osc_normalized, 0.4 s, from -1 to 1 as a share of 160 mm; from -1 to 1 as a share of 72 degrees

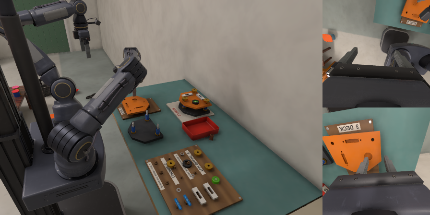R 411 241 63, 0 0 -100, 3 100 0, 46. L 203 383 276, 0 0 -100, 10 -100 0, 110. Base. Camera 107 -821 663, 35 77 -54, 91 -40 2

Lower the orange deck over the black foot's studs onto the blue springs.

[0.000, -0.003, -0.087, 0.000, 0.000, 0.000, 0.17, 0.000, 0.000, 0.000, 0.000, 0.000, 0.000, -1.00, 0.000, 0.000, 0.000]
